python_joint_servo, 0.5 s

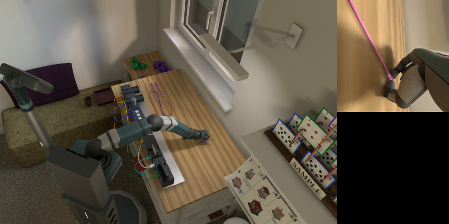R joints 40 77 63 -10 -44, 627 -497 781, -1 -54 -84, 99 -11 6, 1, tips 17 34 107, 19 55 108, 7 45 63. Torso joints 679. Base. Camera -525 -606 2351, 62 23 -75, 38 -92 4
arm.servo_j([0.702, 1.340, 1.099, -0.180, -0.774])
arm.gripper.move(0.001)
arm.move_thumb(0.017, 0.034, 0.107)
arm.move_index(0.019, 0.055, 0.108)
arm.move_middle(0.007, 0.045, 0.063)
torso.move(0.679)
base.move(0.000, 0.000, 0.000)

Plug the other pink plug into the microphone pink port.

arm.servo_j([0.703, 1.281, 1.148, -0.169, -0.776])
arm.gripper.move(0.000)
arm.move_thumb(0.020, 0.048, 0.100)
arm.move_index(0.022, 0.042, 0.101)
arm.move_middle(0.007, 0.046, 0.062)
